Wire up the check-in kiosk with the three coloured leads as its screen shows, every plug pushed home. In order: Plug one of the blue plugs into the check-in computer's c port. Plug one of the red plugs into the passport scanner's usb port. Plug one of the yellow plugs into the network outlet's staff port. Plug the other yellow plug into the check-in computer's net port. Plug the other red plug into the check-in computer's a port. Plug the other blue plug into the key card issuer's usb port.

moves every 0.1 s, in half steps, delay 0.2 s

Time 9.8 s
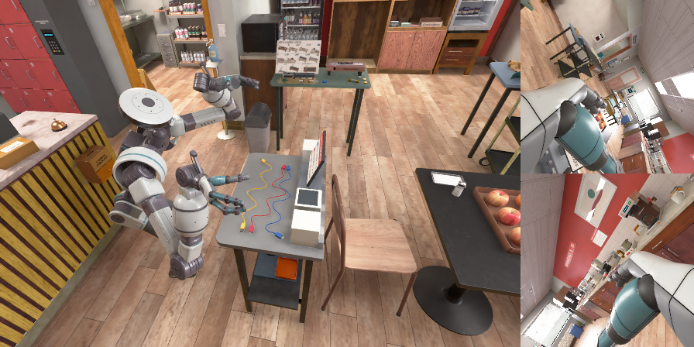C540 R476646404600498492492495400119t521486652i530630654m506630655e401757407 L473614551557496418418488444119t521513652i530370654m506370654e439696655

hold
R500496500e507502510 L500496500e504502492
R498488501e524502530 L498488501e511508476
R498478501e538498547 L498480501e516508464
R500470500e539490553 L500472500e515500460
R500460500e538478553 L499460498e512490458
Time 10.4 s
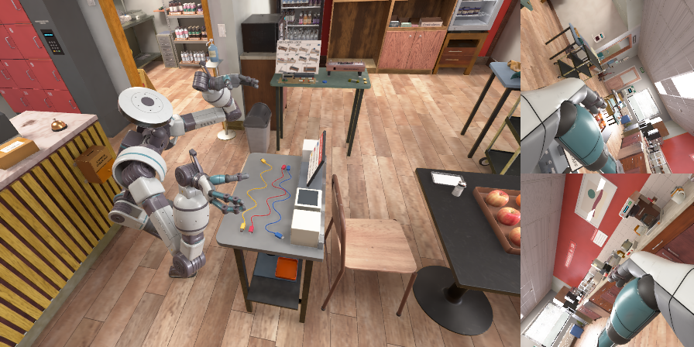C540 R476644404600498492492495400119t521486652i530630654m506630655e403757409 L472612551557496418418488444119t521513652i530370654m506370654e440696653

R497452499499500498500e535468552 L497452499e512480458
R497444499e541458550 L497444499e512474458
R500448500e537456543 L497448499e510472463
R500454500e526460536 L499454498499500498500e506472471
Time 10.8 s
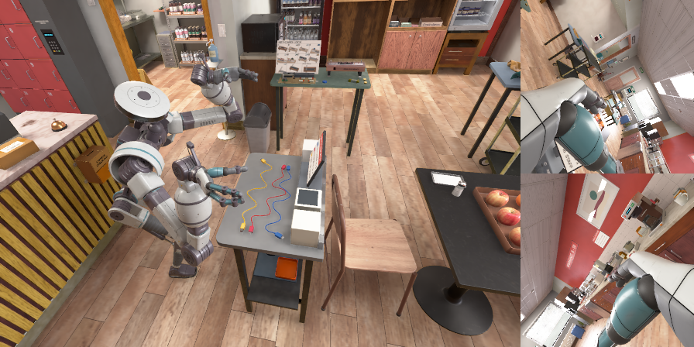C540 R475634404600497493493495400119t521486652i530630654m506630655e412752420 L472603551557496418418488444119t521513652i530370654m506370654e443694645

R498458501e518462532 L500458500e501474477
R501502504 L501502504500500500500e500502500 B500500500
Le497478511
R498496501500500500500
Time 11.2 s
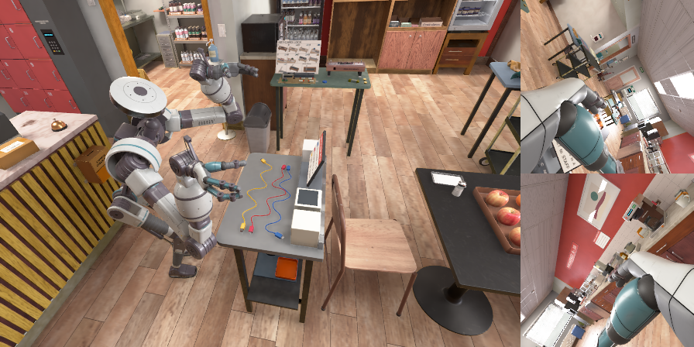C540 R475629403600498493492495400119t521486652i530630654m506630655e416747426 L473599550556497418418487444119t521514652i530370654m506370654e444693638

hold
hold
hold
B499498499
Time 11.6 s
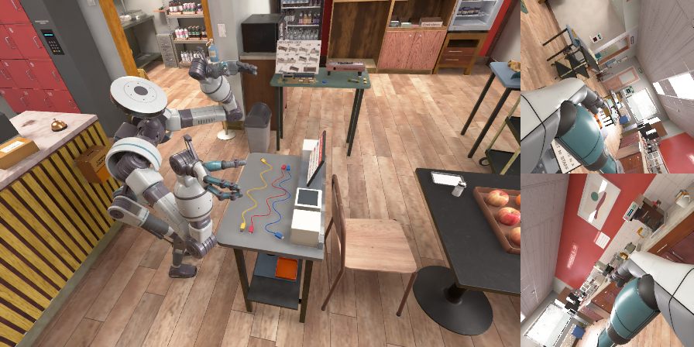C540 R475629403600498492492495400119t521486652i530630654m506630655e416746426 L472597551556496417418488444119t521514652i530370654m506370654e444690639

B498494496
B497489493
R498500494 B496484490
B494480488
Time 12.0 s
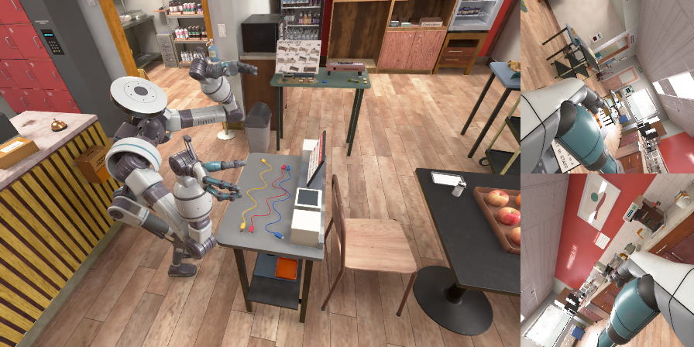C540 R474628402600498492492495400119t521486652i530630654m506630655e415746424 L472597549556496417417488445119t521514652i530370654m506370654e444690638

B493476485
B492472482
B491468480
B490466479
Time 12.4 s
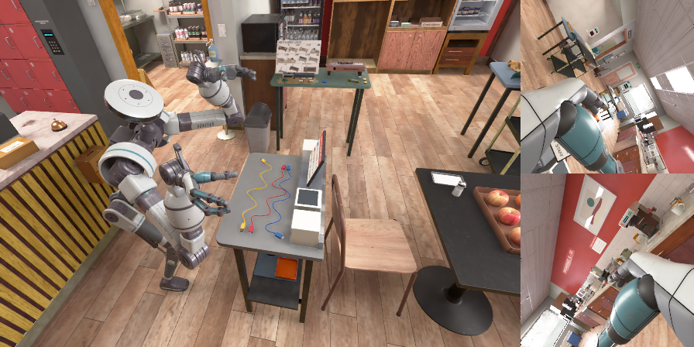C540 R467628386599498488488495401119t521486652i530630654m506630655e410746413 L470597533552496415415488448119t521514652i530370654m506370654e446690625

B489464478
B489463477
B489462477
B489462477
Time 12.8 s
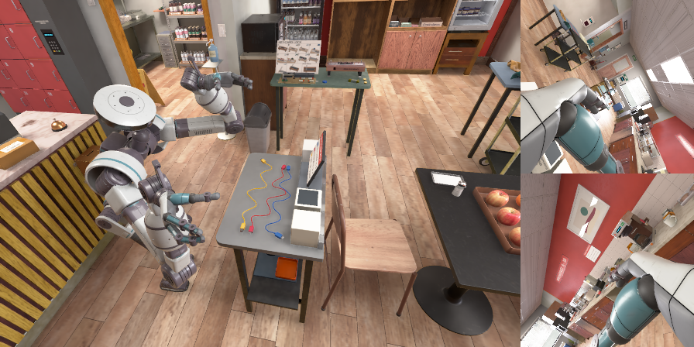C540 R453629362598498482481495402119t521486652i530630654m506630655e398746393 L465597508547496412412488454119t521514652i530370654m506370654e447690603

B489463477
B489464477
B490466478
B491468480
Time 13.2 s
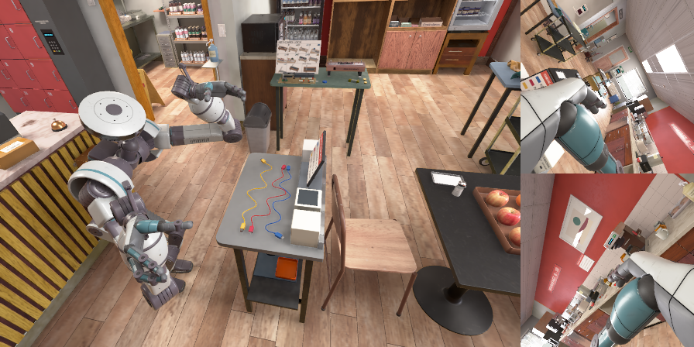C540 R436629336597498475475495403119t521486652i530630654m506630655e384746371 L459597482541496409409488460119t521514652i530370654m506370654e447690578

B492471482
B493475485
B494479487
L500500504 B495483490
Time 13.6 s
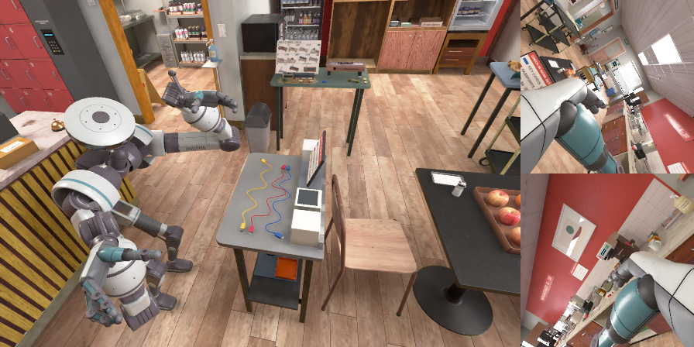C540 R421629316595498469469495405119t521486652i530630654m506630655e370746354 L452597460535496407407488465119t521514652i530370654m506370654e446690556

B496488492
B498493495
hold
hold
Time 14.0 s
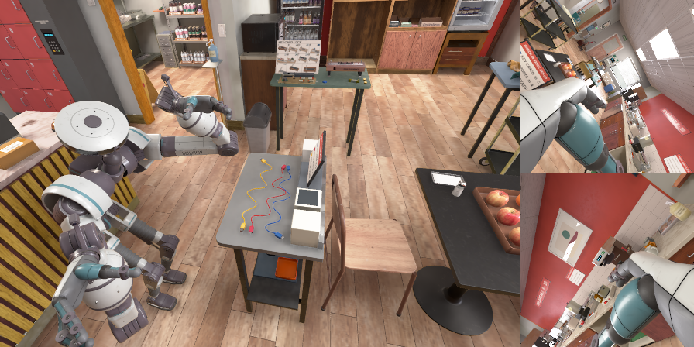C540 R413629307594498467467495406119t521486652i530630654m506630655e362746345 L447597450533496406406488468119t521514652i530370654m506370654e444690544

hold
hold
hold
hold
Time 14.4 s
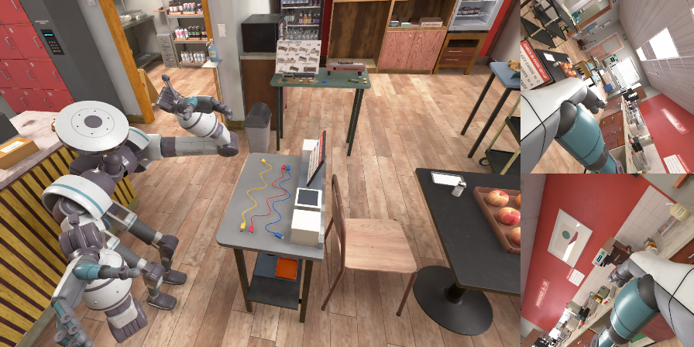C540 R413628307594498467466495406119t521486652i530630654m506630655e361746344 L448597450533496406406488468119t521514652i530370654m506370654e444690543

hold
hold
hold
E512500
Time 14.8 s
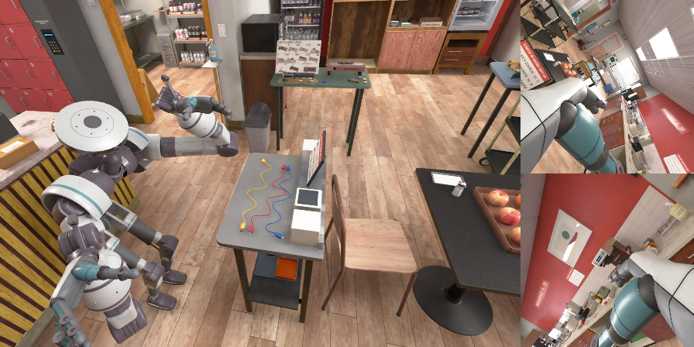C540 R413628307594498467466495406119t521486652i530630654m506630655e361746344 L448597450533496406406488468119t521514652i530370654m506370654e444690543

E538501
E572501
E603502
E620502
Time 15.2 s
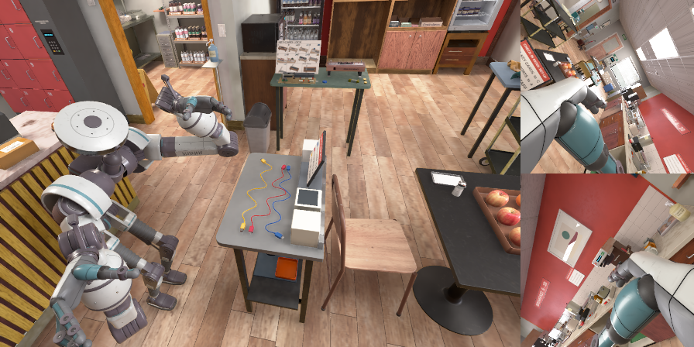C540 R413628307594498466466495406119t521486652i530630654m506630655e361746344 L448597450533496406406488468119t521514652i530370654m506370654e444690543

E620502
E601501
E567501
hold
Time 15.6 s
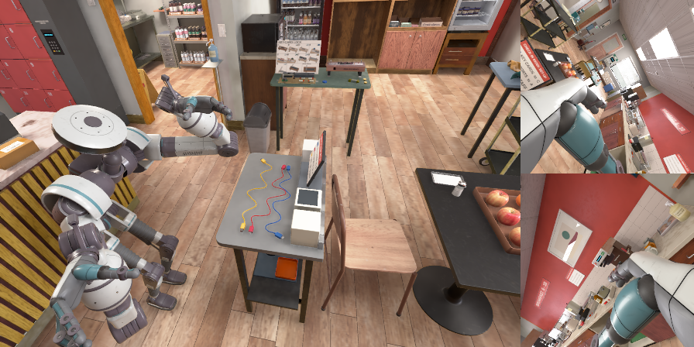C540 R413628307594498467466495406119t521486652i530630654m506630655e361746344 L448597450533496406406488468119t521514652i530370654m506370654e444690543

hold
hold
hold
hold
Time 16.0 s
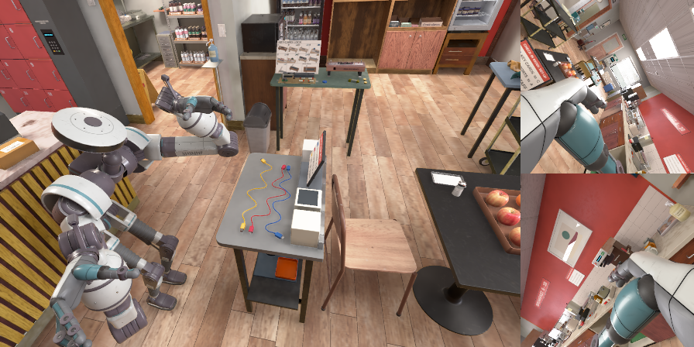C540 R413628307594498467466495406119t521486652i530630654m506630655e361746344 L448597450533496406406488468119t521514652i530370654m506370654e444690543

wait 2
Li499500500m500504500
Li497500500m500529496
Li494500499m501562475
Li493500499m502564452
Lm502542448
Lm502517467
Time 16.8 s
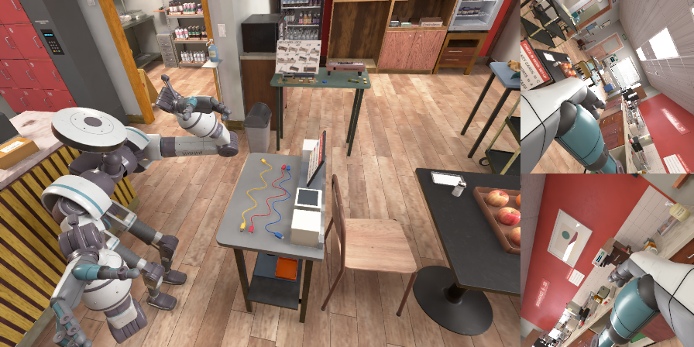C540 R413628307594498467466495406119t521486652i530630654m506630655e361746344 L448597450533496406406488468107t521514652i527371653m506402649e444690543

Lm501505488
Lm500502493
hold
Lm500500496
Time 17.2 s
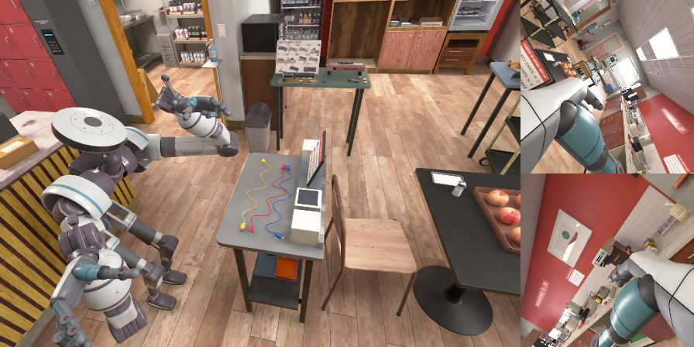C540 R413628307594498467466495406119t521486652i530630654m506630655e361746344 L448597450533496406406488468085t521514652i522371653m508445598e444690543

hold
hold
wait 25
L518516489502498500500t500499500i499508502
L536536478504496503500t500496501i500512502
